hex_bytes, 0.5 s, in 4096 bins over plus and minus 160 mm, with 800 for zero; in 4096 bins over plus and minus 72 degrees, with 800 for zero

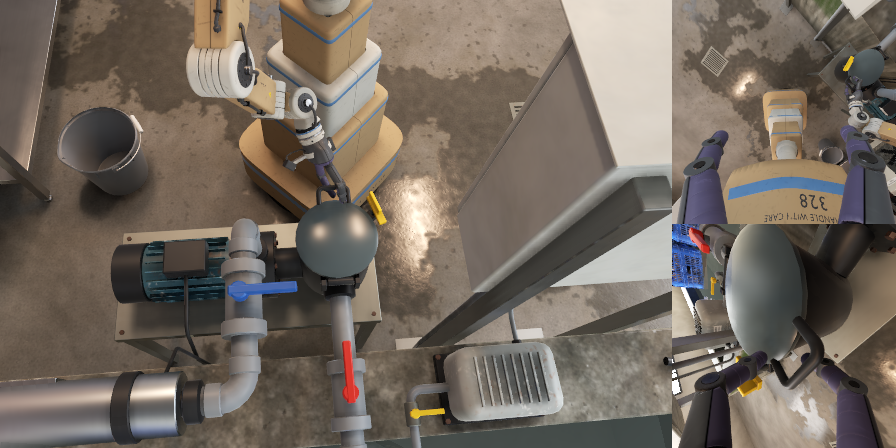R 47 1057 513, 40 72 -57, -41 70 59, 38, tips 0 -27 146, 0 28 146. L 279 516 813, 0 100 0, -65 0 -76, 126, tips 0 75 146, 0 -74 147. Camera 1852, 4 92 38, 100 -4 0

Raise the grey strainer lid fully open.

81173473D80480E80FB258008008008008008008027FB801800800800000800800800800800800
